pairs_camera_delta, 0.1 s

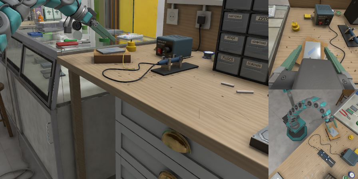R -110 -219 978, 65 47 60, 50 33 -80, 80. Camera 1156, 2 -93 -37

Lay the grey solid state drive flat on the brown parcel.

position x=-18 y=-17 z=-17 rotation rx=+1.5 ry=+0.9 rz=-2.3
